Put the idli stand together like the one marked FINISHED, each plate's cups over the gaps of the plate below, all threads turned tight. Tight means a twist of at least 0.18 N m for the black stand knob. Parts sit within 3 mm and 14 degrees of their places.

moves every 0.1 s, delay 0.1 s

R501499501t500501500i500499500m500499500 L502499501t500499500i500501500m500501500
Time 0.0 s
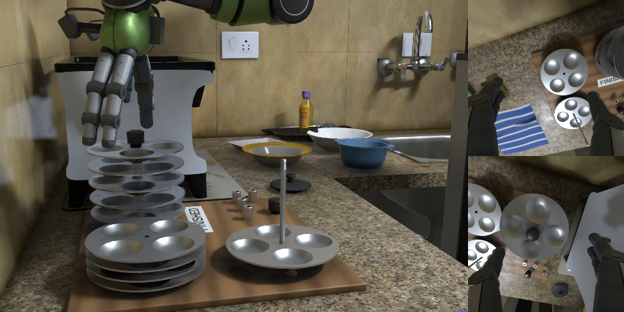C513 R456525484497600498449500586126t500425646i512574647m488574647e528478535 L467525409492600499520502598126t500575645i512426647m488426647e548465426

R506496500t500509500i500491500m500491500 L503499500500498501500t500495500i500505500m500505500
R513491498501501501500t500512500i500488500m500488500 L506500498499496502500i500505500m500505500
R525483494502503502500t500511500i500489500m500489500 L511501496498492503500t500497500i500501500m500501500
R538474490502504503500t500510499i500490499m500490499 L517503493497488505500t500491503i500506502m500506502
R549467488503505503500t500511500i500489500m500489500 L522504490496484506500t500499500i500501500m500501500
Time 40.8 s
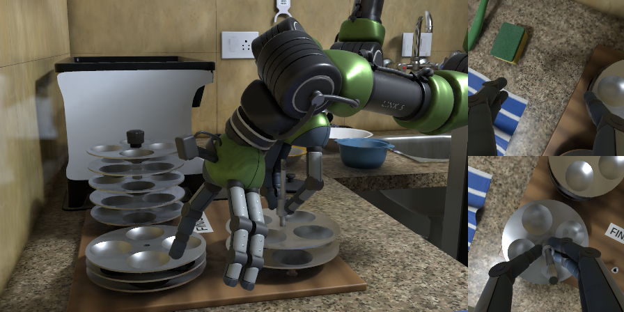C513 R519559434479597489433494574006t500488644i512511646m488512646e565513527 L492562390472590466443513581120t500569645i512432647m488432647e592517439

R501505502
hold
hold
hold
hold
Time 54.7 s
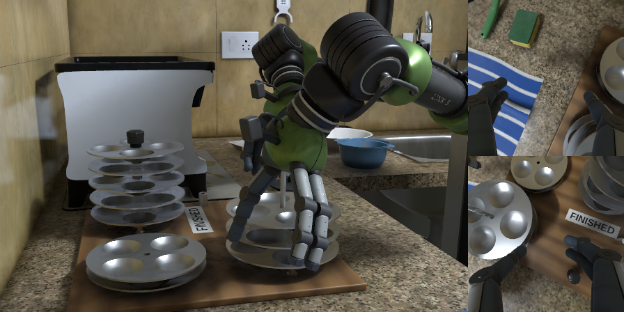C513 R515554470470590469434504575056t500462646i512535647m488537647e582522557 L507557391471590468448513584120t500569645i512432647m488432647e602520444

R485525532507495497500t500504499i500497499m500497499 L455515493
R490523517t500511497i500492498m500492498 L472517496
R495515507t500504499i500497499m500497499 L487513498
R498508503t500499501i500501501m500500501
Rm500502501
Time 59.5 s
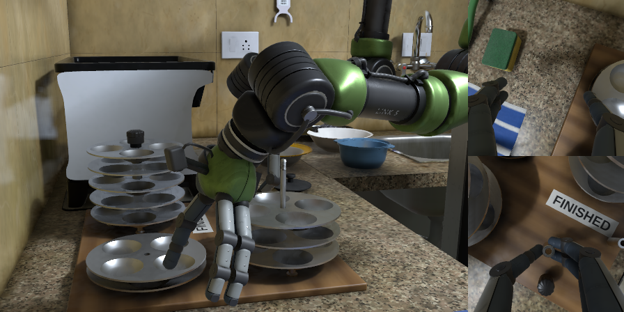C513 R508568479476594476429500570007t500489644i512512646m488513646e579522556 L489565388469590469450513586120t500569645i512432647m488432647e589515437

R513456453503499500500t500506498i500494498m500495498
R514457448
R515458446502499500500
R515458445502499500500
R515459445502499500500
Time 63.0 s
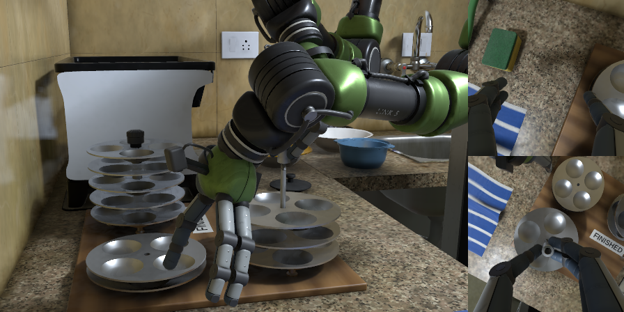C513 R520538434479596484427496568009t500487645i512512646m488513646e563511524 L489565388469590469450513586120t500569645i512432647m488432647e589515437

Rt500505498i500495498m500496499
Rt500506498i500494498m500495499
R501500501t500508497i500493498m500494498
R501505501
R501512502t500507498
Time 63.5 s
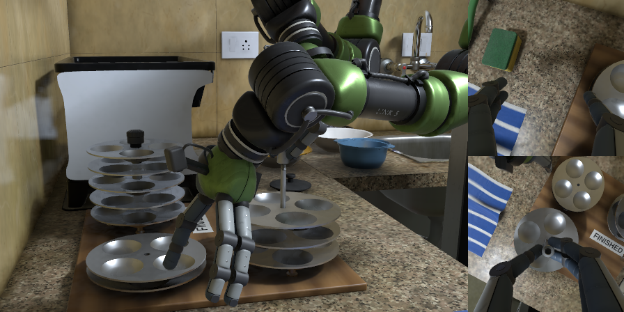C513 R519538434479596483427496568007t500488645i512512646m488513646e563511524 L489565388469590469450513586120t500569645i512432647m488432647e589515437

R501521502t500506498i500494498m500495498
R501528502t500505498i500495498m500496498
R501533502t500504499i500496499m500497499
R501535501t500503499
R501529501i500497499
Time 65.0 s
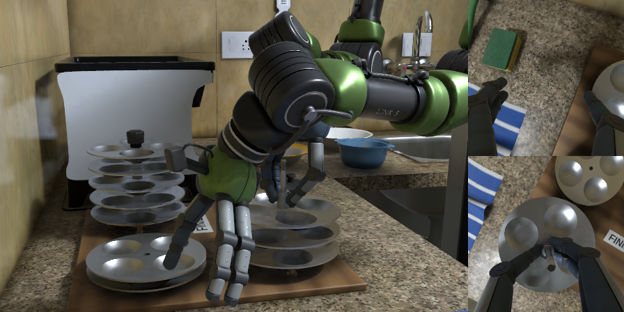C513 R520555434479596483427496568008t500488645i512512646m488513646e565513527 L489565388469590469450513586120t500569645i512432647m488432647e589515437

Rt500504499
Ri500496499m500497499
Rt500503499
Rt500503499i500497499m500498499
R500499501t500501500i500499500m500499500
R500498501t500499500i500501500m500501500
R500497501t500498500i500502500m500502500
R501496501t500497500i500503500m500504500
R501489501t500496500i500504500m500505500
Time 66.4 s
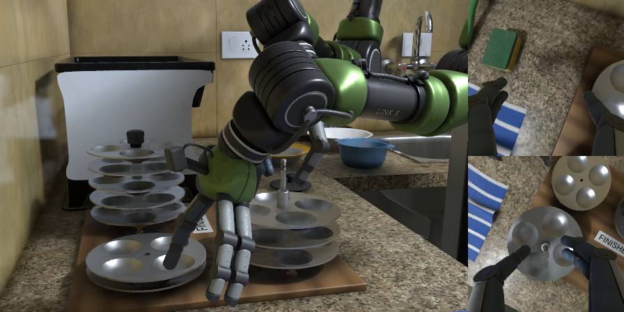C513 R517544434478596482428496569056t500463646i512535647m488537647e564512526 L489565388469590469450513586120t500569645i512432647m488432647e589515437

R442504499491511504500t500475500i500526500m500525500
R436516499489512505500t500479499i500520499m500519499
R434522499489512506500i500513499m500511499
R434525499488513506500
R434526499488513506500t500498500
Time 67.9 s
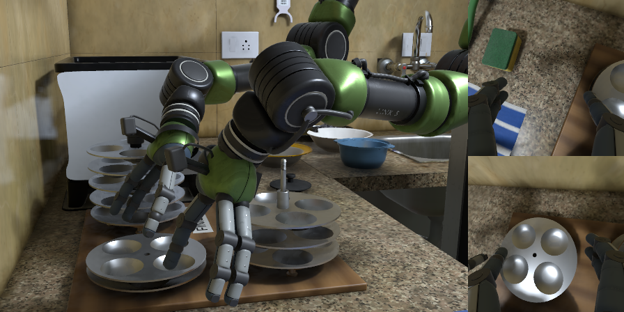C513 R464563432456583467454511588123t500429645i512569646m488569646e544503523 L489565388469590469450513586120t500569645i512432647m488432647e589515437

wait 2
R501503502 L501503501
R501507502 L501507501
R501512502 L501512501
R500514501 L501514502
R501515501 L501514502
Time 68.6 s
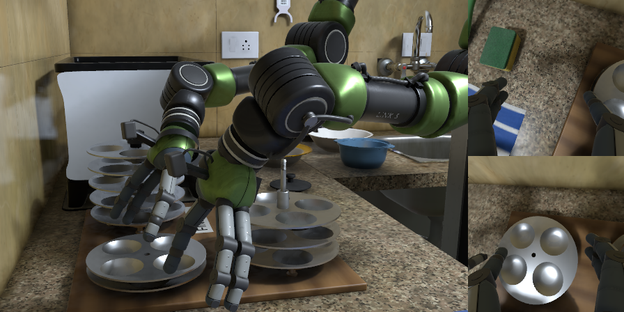C513 R464565432456583466454511588123t500429645i512569646m488569646e544503523 L489567388469590469450513586120t500569645i512432647m488432647e589515437

R502513500 L500513503
R503509498 L499509505
R504505496 L498506507
R504502495 L498503507
R504500495 L498501507
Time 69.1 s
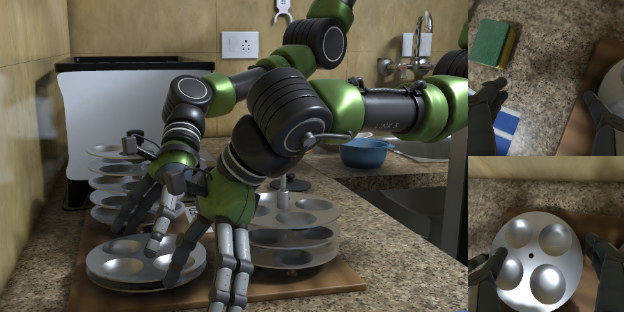C513 R465571431456583467454511588123t500429645i512569646m488569646e543501521 L489572389469590469450513586120t500569645i512432647m488432647e589516437

R503500496 L498499506
R503499498 L499499505
R502498499 L499498504
R502496500 L500496503
R502489500m500496501 L500489502
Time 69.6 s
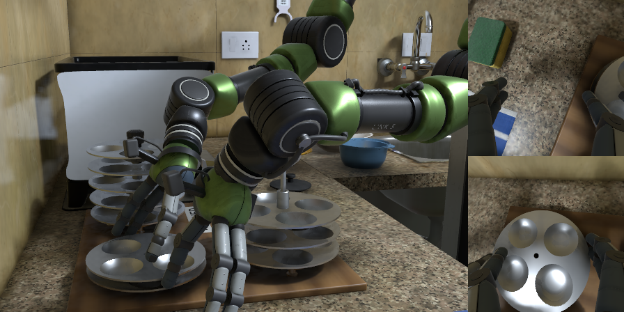C513 R465571429456583467454511588124t500429645i512569646m488572646e543500520 L488572390469590469450513586118t500567646i512432647m488432647e589516438

R502479501 L500479502t500503499
R502465501m500495502 L501465502
R502453501m500494502 L501453502t500504499
R506445502m500493503 L506445503
R512442503m500492503 L512442504t500505499
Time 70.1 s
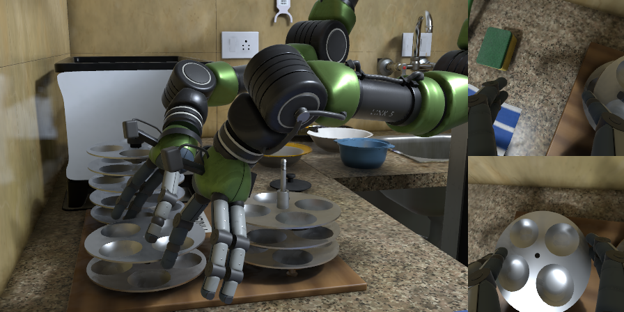C513 R466562429456583466454512588125t500429645i512569646m488573645e545502522 L488563391469590469450513586118t500567646i512432647m488432647e589516438

R526443506m500491503 L526443507t500505498
R540447508500499500500 L540447510500499500500
R551450510m500490503 L552450512t500506498
R557454511500499500500 L559455514500498500500
R563464512500499500500m500489503 L564465515t500507498
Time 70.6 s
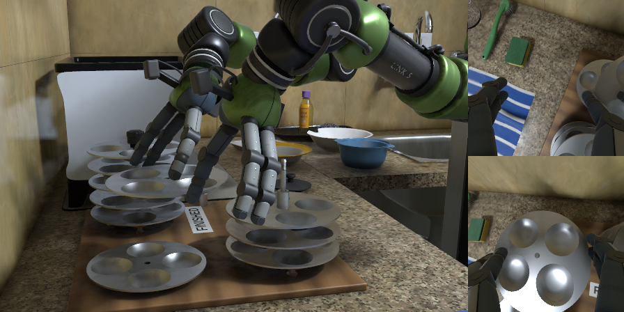C513 R476541431456583466454511588125t500429645i512569646m488573646e553509526 L498542393469590468450513586118t500567646i512432647m488432647e594518440

R566476513500498499500 L568476516500498500500
R569487514m500488503 L571487516
R570494513500498499500m500488503 L571494516501498499500t500507497
R564500512m500488503 L564500516
R554504510m500487503 L554504514
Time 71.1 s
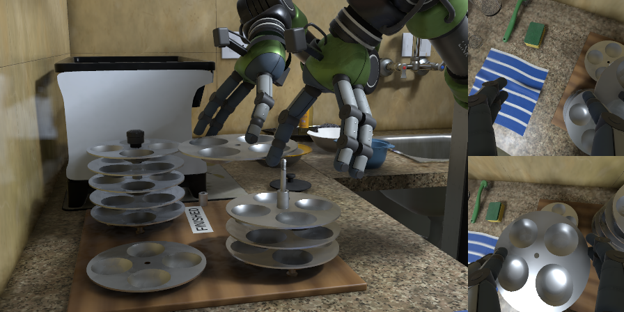C513 R501532435457583465452511587124t500429645i512569646m488571646e566516535 L525533397469589467448513584119t500568646i512432647m488432647e610522449

R537510507499499500500 L537510510500499500500t500508497
R521514504 L520514507
R509512502m500487504 L509512504t500509497
R504508500m500487504
Rm500486504
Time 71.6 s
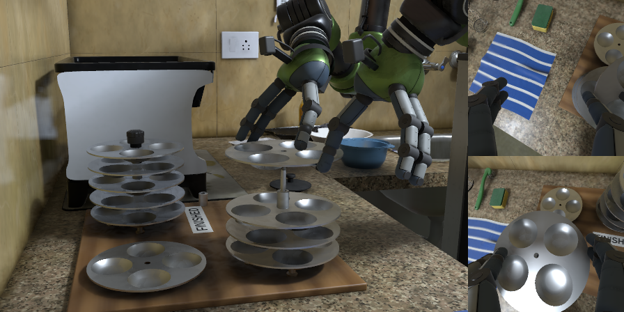C513 R515535438457583465451511586124t500429645i512569646m488571646e574519542 L539537400470590467447513584119t500568646i512432647m488432647e621522458

Lt500509497
L501500503
hold
Rm500485504
Lt500508496
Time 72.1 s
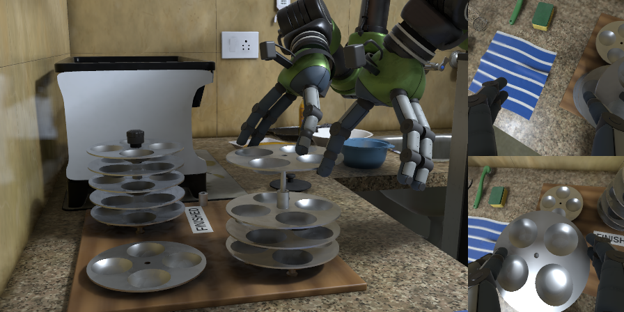C513 R515537438458583465450511586124t500429645i512569646m488571646e574519542 L540538400470590467447513583120t500569646i512432647m488432647e622522459

Rm500484504
hold
Lt500509497
hold
Rm500484503
R501500500m500483503 L499500503t500509497
R501501500 L499502504
R501502500m500483504 L499503504
R501502500
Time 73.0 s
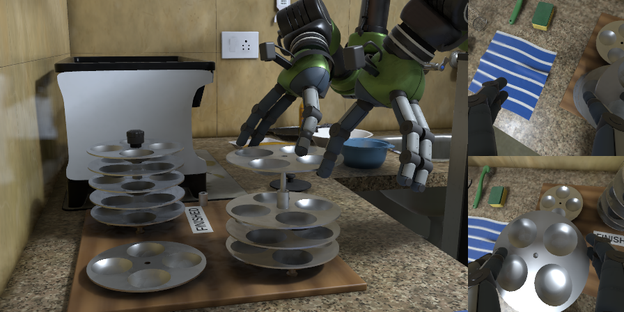C513 R515537438458583465450511586123t500429645i512569646m488570646e575519542 L540538400470590467447513583119t500568646i512432647m488432647e622522459

Lt500510496
L500500503
L500500503
R502499499 Lt500510496
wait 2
R502503499 L499503503t500510496
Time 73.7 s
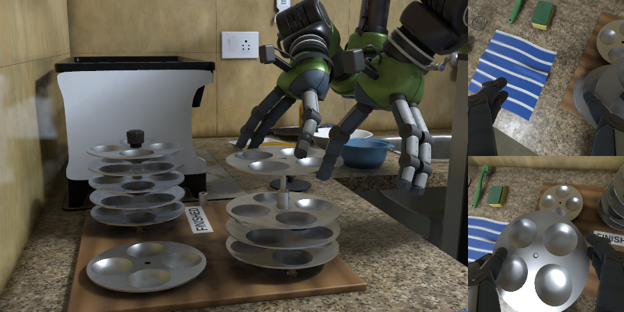C513 R515538438458583465451511586123t500429645i512569646m488570646e575519542 L540539400470590467447513583120t500569646i512432647m488432647e622522459

R502507500 L499507504
R502508500 L500509504
R502508499 L500509504
R502506499m500483505 L500507503
R502505499 L500505503t500511496
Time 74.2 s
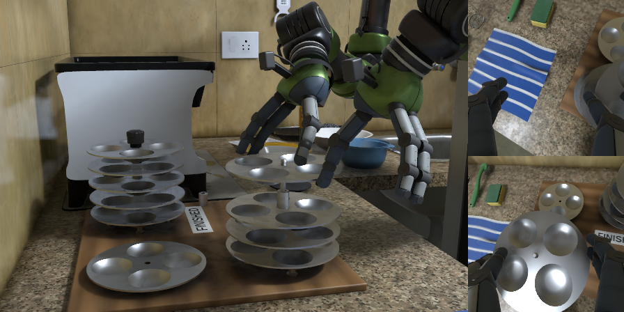C513 R515541438457583465450511586124t500429645i512569646m488570646e575520543 L539542401470590467447513583120t500569646i512432647m488432647e623522460

R502503499m500482505 L500503503
hold
Rm500481504
L499500503
hold
Rm500481504
hold
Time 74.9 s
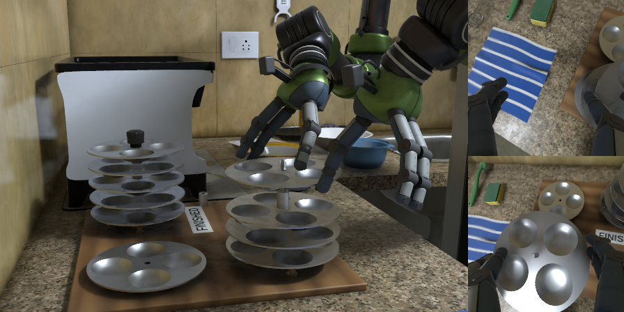C513 R515542438457583465450511586124t500429645i512569646m488570647e575520543 L539543400470590467446513583120t500569646i512432647m488432647e623522460

R502499499m500480504
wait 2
R502508499m500480503 L500508503
R502516499 L500516503
R502520500 L500520504
R502518500 L500519504
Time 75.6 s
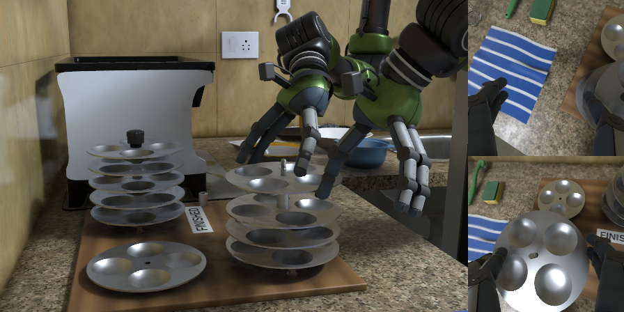C513 R515545438458583465450511586123t500429645i512569646m488569646e576520544 L539546400470590467446513583120t500569646i512432647m488432647e624522461

R501512501 L501513503
R500506503m500481504 L501507502
R498502505 L502502500t500511495
R497500507 L503500498
R496498508m500485503 L504498496
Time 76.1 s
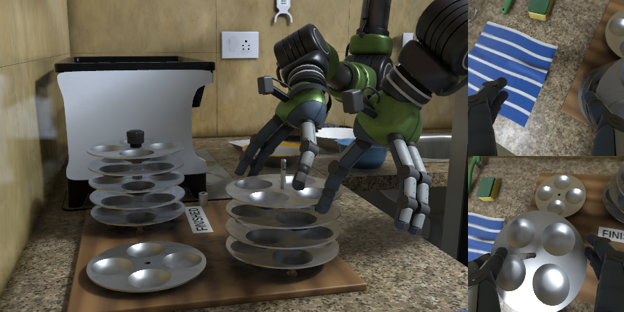C513 R514549439458583465450511586121t500429645i512569646m488565647e576520545 L540550400470590467447513584122t500571645i512432647m488432647e625522462

R497497508 L504497494
R498497506m500492502 Lt500505498
Rm500496501 Lt500502499
R500499503m500501500 Lt500497502
Rm500504499 Lt500493503
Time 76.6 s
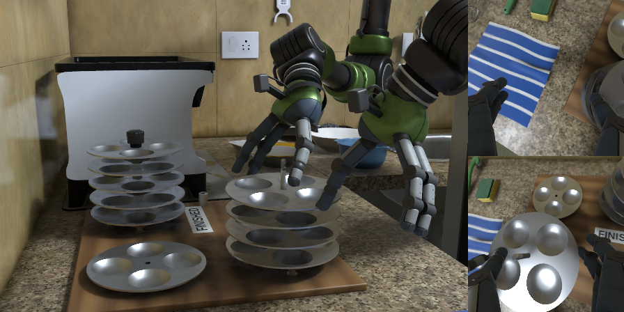C513 R513549442458583464450512586117t500429645i512569646m488556650e577520546 L541550398470590467447513584126t500578642i512432647m488432647e624522462

Rm500506499 L501499500t500493503
Rm500510498 Lt500494502
Rm500510498
Rm500507498
hold
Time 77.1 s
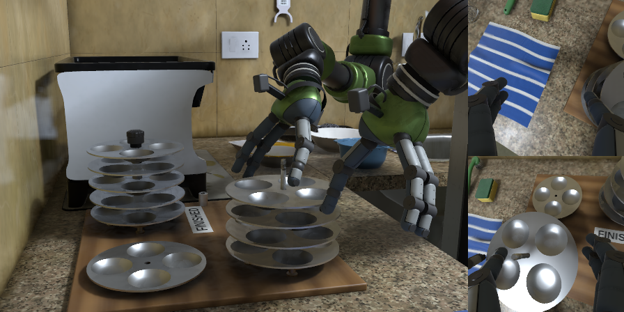C513 R513549442458583464451512586122t500429645i512569646m488567648e577520547 L541550398470590467447513584120t500569645i512432647m488432647e624522462

hold
R504491502t500508500i500491500m500493499 L501490498
R509483504t500512500i500487500m500489500 L498483496
R520473512500501500500t500512500i500488500m500489500 L481486492500501500500
R527471521501503499500t500511500i500488500m500489500 L463496489500503500500
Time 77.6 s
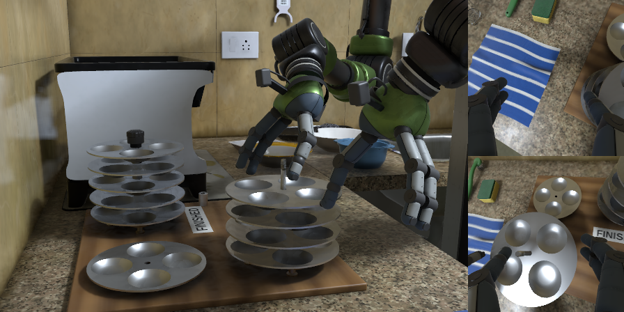C513 R515546442458583464451512586105t500438646i512559647m488561647e577521547 L540547397470590467447513584120t500569645i512432647m488432647e623522461

R516482535502509497500t500511500i500488500m500489500 L446508487500504500500
R497498547503515496500t500511500i500488500m500489500 L437517488500505500500
R479512555504520494500t500511500i500488500m500488500 L433522489500505500500
R470518557504522494500t500511500i500488500m500488500 L431524489500505500500
R466521558505523494500t500511500i500488500m500488500 L431525489500505500500
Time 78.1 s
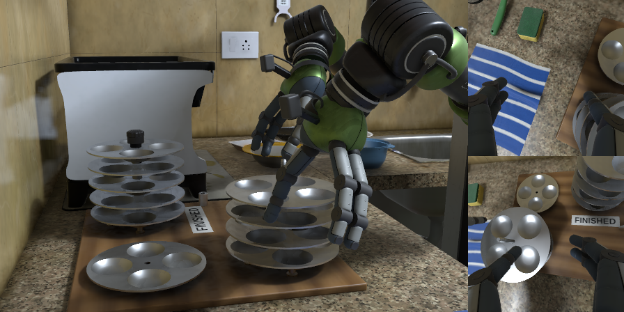C513 R516543458457586474466511593072t500454646i512543647m488544647e582522555 L518552392469590469452513587120t500569645i512432647m488432647e610522448

R465522558505524494500t500512500i500494500m500488500 L432525489500505501500
R464523558505524494500t500505500i500495500m500495500 L434525489500505501500
R464523558505524494500t500505500i500496500m500495500 L439525490499504501500
R464523558505523494500t500507498i500494499m500495499 L454524493499503501500
R465523557505523494500t500503500i500498500m500498500 L471523496
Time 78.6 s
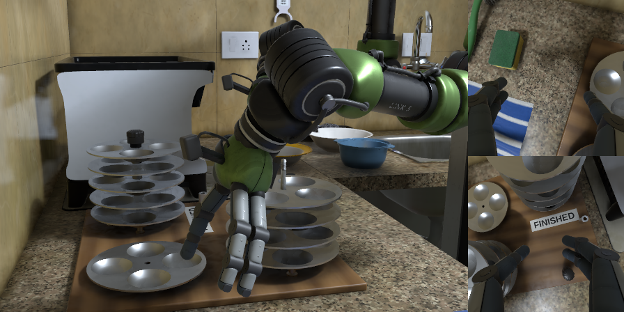C513 R501552481460591493498506600049t500466646i512532647m488533647e585522560 L492562387467590471457513589120t500569645i512432647m488432647e591516437

R466524554504521495500 L487516498
R469524548504519496500 L495509500
R476524535503514497500t500499500
R483522522
R491515511
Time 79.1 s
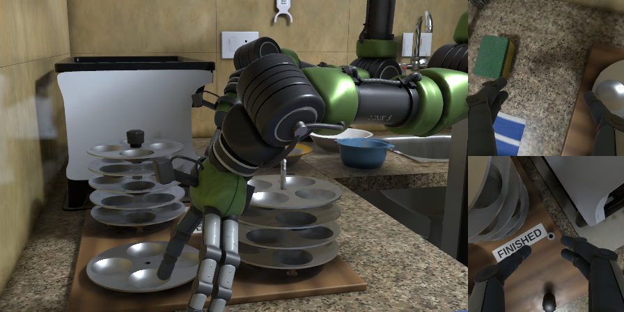C513 R489562500466594508524501597046t500468646i512531647m488531647e584522560 L486568386466590471458513590120t500569645i512432647m488432647e585513434

R496508504
R499503502
hold
hold
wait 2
R499507501t500508500i500492500m500491500
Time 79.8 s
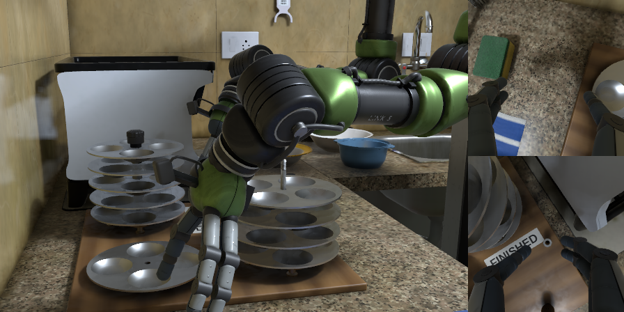C513 R487565502467594509526500597046t500468645i512531647m488531647e583522559 L486568386466590471458513590120t500569645i512432647m488432647e585513434

R497514502t500503499i500497499m500497499
R496520503t500513497i500490498m500490498
R497524503t500505500i500495500m500495500
R498522502t500503501i500497501
R500519501t500501502i500498501m500498501
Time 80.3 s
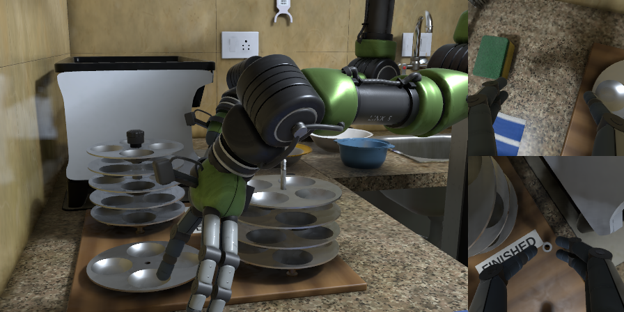C513 R486571502467594509526500597027t500478644i512523646m488522646e583522559 L486568386466590471458513590120t500569645i512432647m488432647e585513434

R500514500t500508497i500494498m500493498
R501509500t500501500i500498500m500499500
R501505500
R501502501
hold
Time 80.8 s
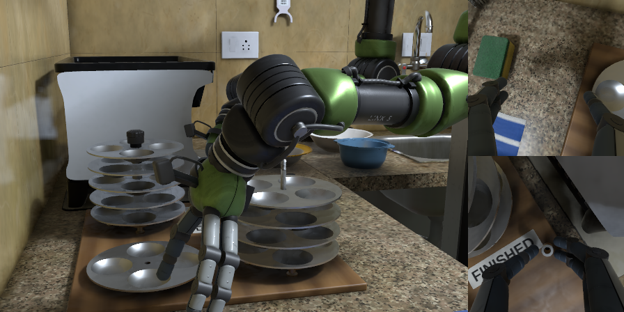C513 R485576502467594509526500597024t500479645i512520646m488520646e583522559 L486568386466590471458513590120t500569645i512432647m488432647e585513434

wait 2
Rt500505500i500495500m500495500
hold
Ri500495500
Rt500505500i500495500m500495500
Rt500502499i500498499m500498499
